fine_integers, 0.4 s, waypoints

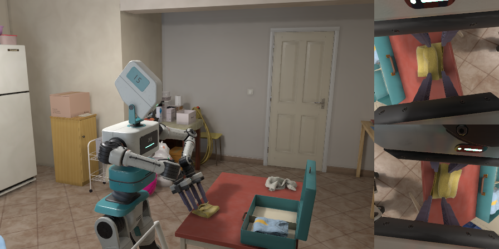R 358 106 40, 50 -1 -86, 85 -16 50, 30. L 384 206 40, 49 -12 -86, -86 9 -50, 32. Base. Camera 961 -1539 895, -35 91 -21, 93 36 0
35830,10582,4026,20870,17754,5572,3020,38444,20592,3951,-18410,20733,-6147,3162,0,0,0

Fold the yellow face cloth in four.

33784,10850,5105,21048,17926,5278,3420,36085,20908,5096,-18595,20934,-5833,3162,24,0,-1
